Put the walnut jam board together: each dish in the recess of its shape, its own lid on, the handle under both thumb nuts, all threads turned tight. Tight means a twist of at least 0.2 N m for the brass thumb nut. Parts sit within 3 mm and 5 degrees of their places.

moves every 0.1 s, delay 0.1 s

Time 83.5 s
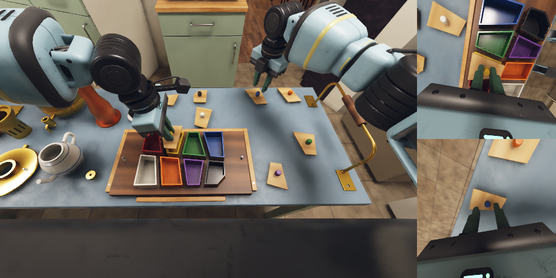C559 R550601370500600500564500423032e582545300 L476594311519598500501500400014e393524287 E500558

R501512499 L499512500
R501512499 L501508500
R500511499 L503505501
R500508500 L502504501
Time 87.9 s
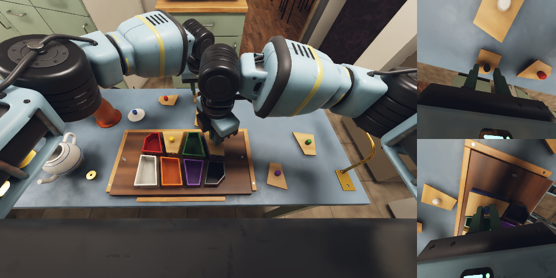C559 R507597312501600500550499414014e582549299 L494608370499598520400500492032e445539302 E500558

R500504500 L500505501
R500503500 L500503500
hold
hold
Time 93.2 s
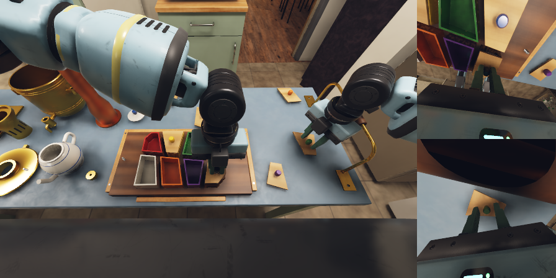C559 R583608317500600500543500410032e636549261 L507600288501598480600500502014e436516299 E500558

R500501500 L500502500
L500501500
R500501500500500500468 L500501500500500500512
hold
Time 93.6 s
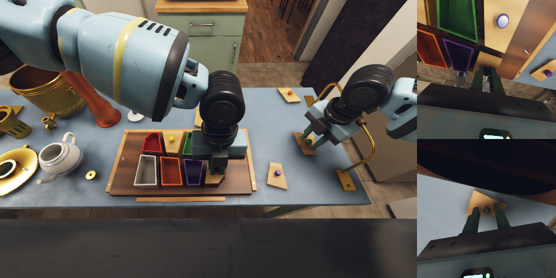C559 R582609316500600500543500410032e636549261 L507600287501598480600500502015e436516299 E500558

hold
hold
hold
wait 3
R499486500500498500500 L499486501
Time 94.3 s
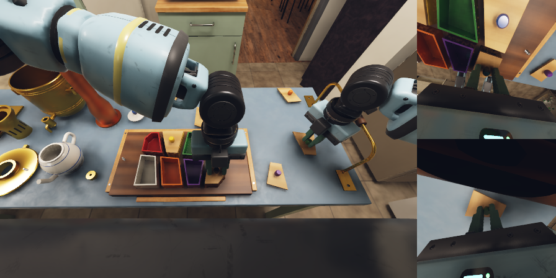C559 R582609316500600500543500410014e636549261 L507601287501598480600500502026e436516299 E500558

R498472500500495500500 L495475506500500500506
R492460500500484500500 L484477526501500500500
R486457500500472500500 L473487545502501500500e473496496
R480464500500463500500e492486515 L466494556503503500500e473500497
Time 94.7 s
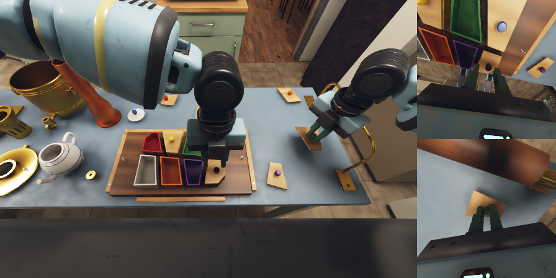C559 R581599316500600501553501415014e635546262 L504593292500598481600500502032e431514299 E500558

R476476499500458500500e489490517 L464498559504504500500e476504497
R470487498500455500500e486496520 L465500560505504500500e480507498
R466493498500455500500e483499522 L465501559505504500500e485507498
R462497498500455500500e480501524 L464501559505504500500
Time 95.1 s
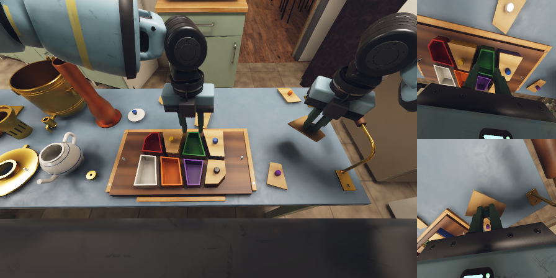C559 R570587316500600500592501461014e631542269 L489592317500599486600499497032e421515297 E500558

R458499498500455500500e475502527 L464500559506504500500
R456500498500456501500e472502527 L465500559506504500500
R455500498500455501500e471501526 L466502559506504500500
R456500498500455501500e468501525 L468508555505503500500
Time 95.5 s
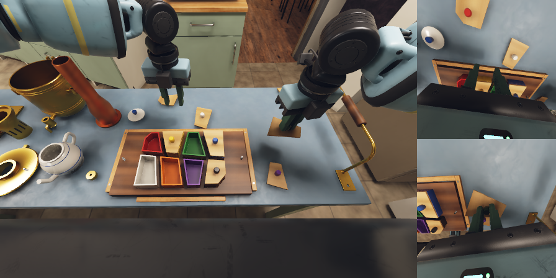C559 R555587315500600500598500519014e620543280 L476592340500600493600500492032e417519297 E500558

R456500497500455500500e467500524 L471517549504503500500
R456500497501455500500e465500522 L481523533503502500500
R457500498501455501500e463501520 L493524515
R457500498500455501500e463499518 L499515505502500500500
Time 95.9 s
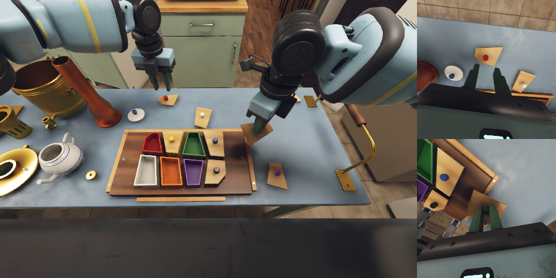C559 R534587314500600499558500581014e606543291 L462598363500600499599500487032e421527300 E500558

R457500497500455501500 L501506501
R455499497501455501500
R454501498501457501500
R450502498501463500500
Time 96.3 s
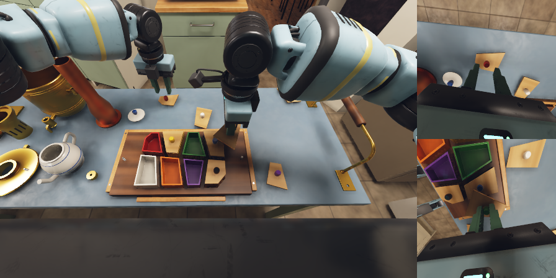C559 R514587313500600499494501600014e589543298 L461602364500600500599500487032e422530300 E500558

R449504498500471500500e451497508
R461508498500482501500
R477511499501491501500
R490510499
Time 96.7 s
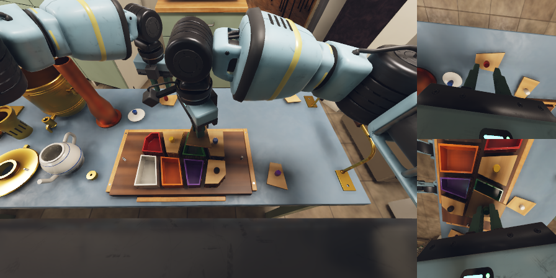C559 R495589313501600499452501588014e570542302 L461602364500600500599500487032e422530300 E500558

R496504500500499500500
hold
R500500500
hold
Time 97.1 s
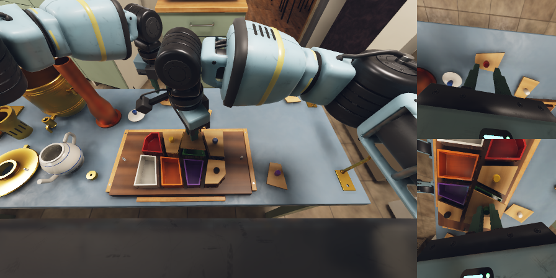C559 R491591312501600500449501586014e567544302 L461602364500600500599500487032e422530300 E500558

hold
hold
R501507500 L500505500
R501513500 L500510501
R501514500 L500514501
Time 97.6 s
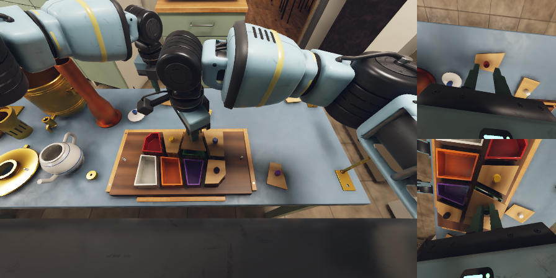C559 R492593313501600500449501586014e567544302 L461604364500600500599500487032e422530300 E500558

R501512500 L500514500
R499508499 L500513500
R498505499 L500511500
R499504500 L500508500
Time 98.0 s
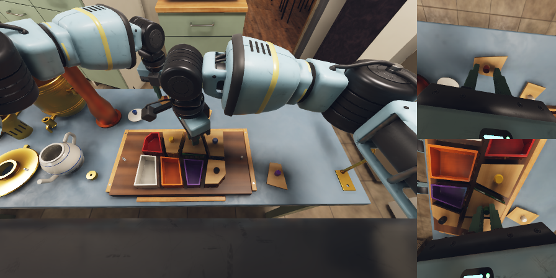C559 R492598312501600500449501586014e567547301 L461610364500600500599500487032e423534300 E500558

R500504500 L500505500
R501503500 L500503500
hold
hold
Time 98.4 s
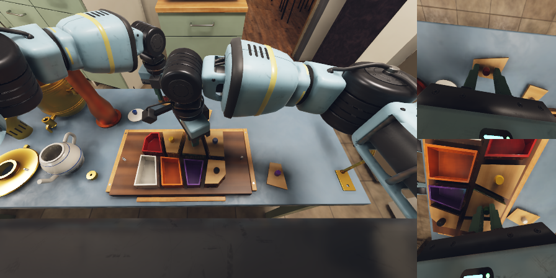C559 R492599312501600500449500586014e567548301 L461612364500600500599500487032e423535301 E500558

R500501500500500500512 L500500500500500500468
hold
hold
hold
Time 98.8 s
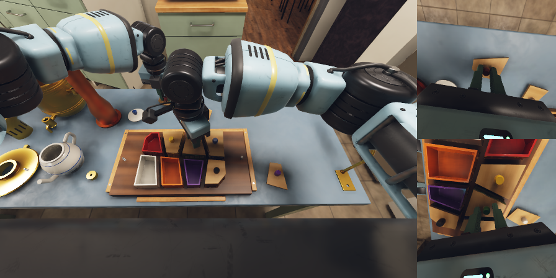C559 R492599312501600500449500586026e567548301 L461612364500600500599500487017e423535301 E500558

hold
hold
R500488500 L500488499500502500500
R504477499500499500506 L500474498500505500500
R522478492500498500500 L499461494500515500500
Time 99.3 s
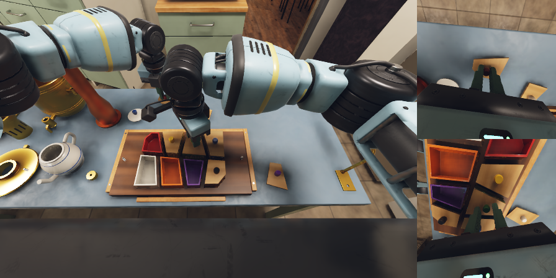C559 R492596312500600500449500586026e567547301 L461608364500600500599500485014e422534300 E500558

R543485485500496500500e541491497 L500456487499526500500e485472494
R555492482499494500500e555495492 L500461477500535500500e478472491
R558497480499492500500e557499486 L499471467500540500500e473478487
R559500480500490500500 L497484457500543501500e467486486
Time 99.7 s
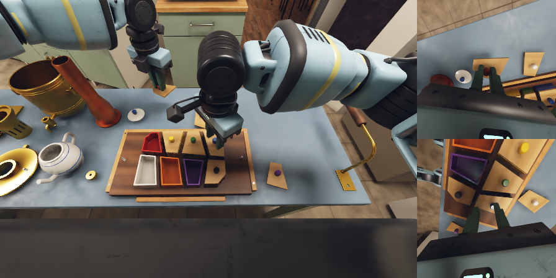C559 R510590306500600500443500582032e582544300 L461592357500600501584500446014e415524298 E500558

R559501480500490500500 L497494449499543501500e466491484
R559501479499490500500 L498499443499542500500e465495482
R558502479499490500500 L498500440499540500500e469495482
R552511481500491499500 L498503441499534501500e473497483
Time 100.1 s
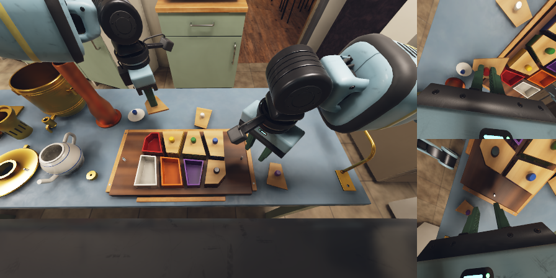C559 R532590298500600500433500574032e608544289 L460588337500600501542501409014e400519290 E500558

R545519485500492500500 L498504447499526500500e478497485
R529524490499494500500 L498508461499516500500e487501491
R513521495 L499510478499508500500
R504514499 L499509489499503500500
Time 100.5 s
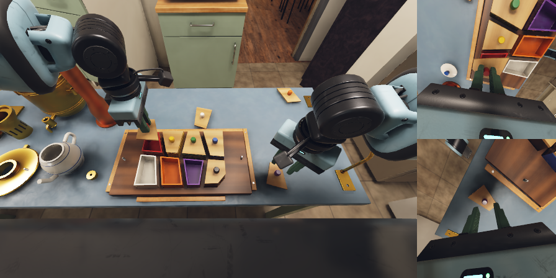C559 R551597292500600500425500566032e626547275 L459590316500600501504501400014e391518284 E500558

L500504496
R500500500
hold
hold
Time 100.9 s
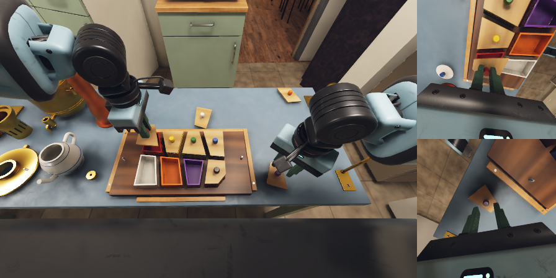C559 R552601292500600500425500566032e626548273 L459592312500600500501500400014e390519284 E500558

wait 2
R500505499 L499508500
R499510499 L499515500
R499513499 L499516500
R500513499 L500513501
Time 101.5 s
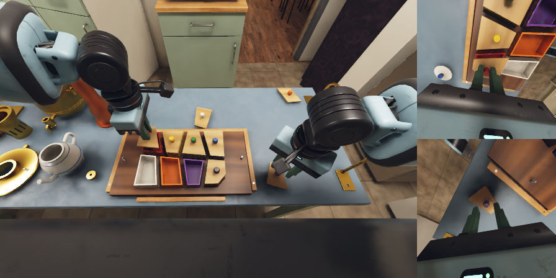C559 R552603291500600500425500566032e626549273 L459595312500600500501500400014e390520284 E500558

R500512499 L501510501
R500511500 L502506501
R500508500 L501504500
R500505500 L500504500
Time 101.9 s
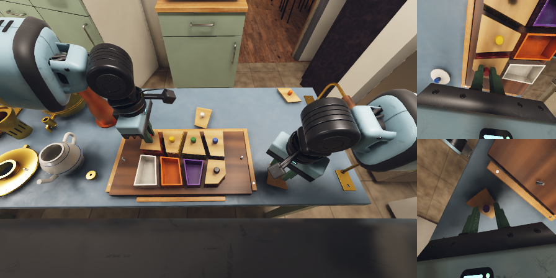C559 R552608291500600500425500566032e626552273 L460600313500600500501500400014e391523285 E500558

R500503500
L500501500
hold
R500500500500500500468 L500501500500500500512
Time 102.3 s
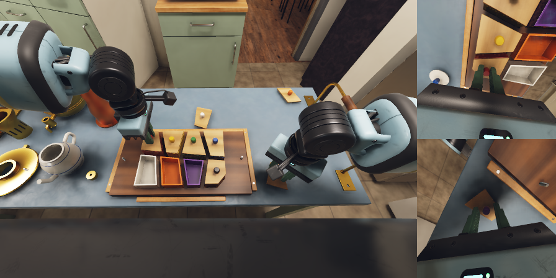C559 R552610291500600500425500566032e626553273 L460601313500600500501500400014e391523286 E500558

hold
L500500500
hold
hold
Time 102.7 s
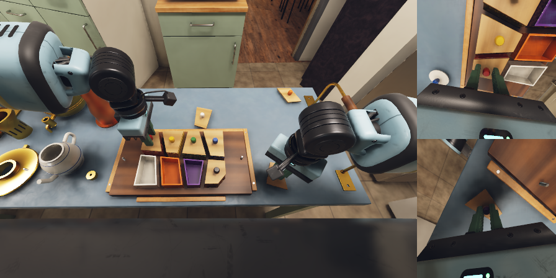C559 R552610291500600500425501566015e626553273 L460601313500600500501500400026e391523286 E500558

hold
R500488500501502500500 L500488500
R499474500501506500500 L503478502500499500506e503488499
R495466500500518500500 L518478514500493500500e518486509
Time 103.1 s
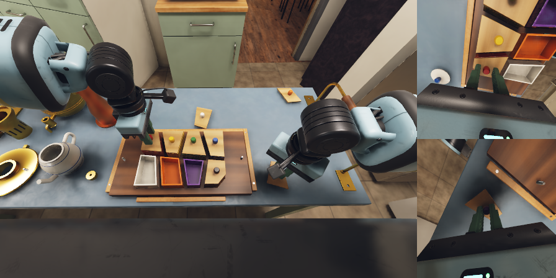C559 R552608291500600500425500567014e626552273 L460599313500600500501500400026e391523285 E500558

R492465500499531500500 L534485527500486500500e535491520
R489470501499539500500 L544493535500479500500e547497525
R486477500499542500500e487489515 L546498537500474500500e551501525
R483484499499543499500e484491516 L547500537500472500500e555504520
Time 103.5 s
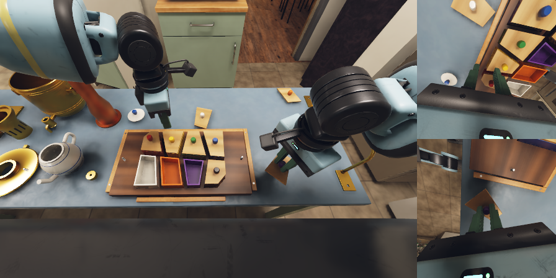C559 R548593291500600501458499591014e624546277 L472592323500600500520500402032e404519292 E500558

R480487500499544499500e482493517 L546502537500471499500e555507517
R478492500500544500500e479497517 L540511533501472499500e549512513
R474496500500545500500e477498518 L533520527501474500500e543517510
R470498500500544500500 L520524516501483500500e529516506
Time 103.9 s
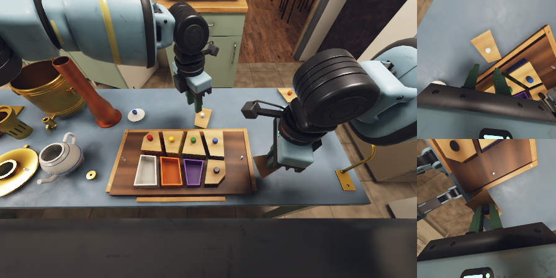C559 R538588291500600500530500595014e616543284 L493595340500600499562500422032e427522300 E500558

R467499499499544500500 L508522507501492500500
R466500499500544500500 L501513503
R465500499500544500500
R466500499500544500500
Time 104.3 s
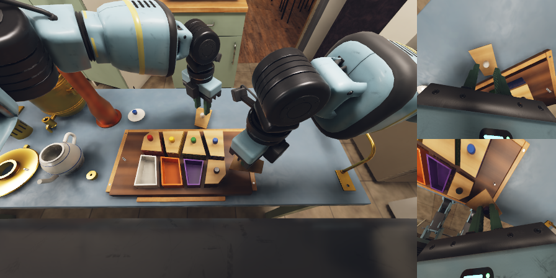C559 R524587291500600500582500558014e602543293 L497603343500600500571500430032e435527301 E500558

R466500499500545500500
R465500499500544500500e465497512
R464500499500543500500
R460502499500540500500
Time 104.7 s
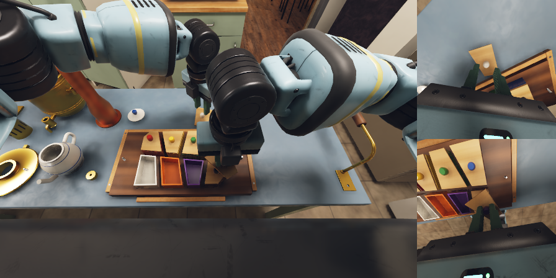C559 R511587291500600500600500504014e587543299 L497602343500600500571500430032e435527301 E500558

R458504500500533500500 L500500500
R467508499500523500500
R480510500500513501500
R491508500500505501500
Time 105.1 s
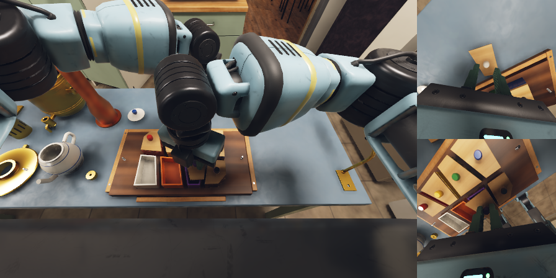C559 R494589290501600500589499454014e570543301 L497602343500600500571500430032e435527301 E500558

R497504500500502500500
hold
hold
hold
hold
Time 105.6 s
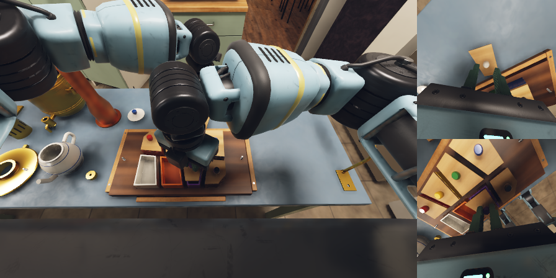C559 R492591290500600500587500451014e568545301 L497602343500600500571500430032e435527301 E500558

hold
R499506500 L499505500
R499513500 L499510500
R500514499500501500500 L500513501
R500511500 L500513501
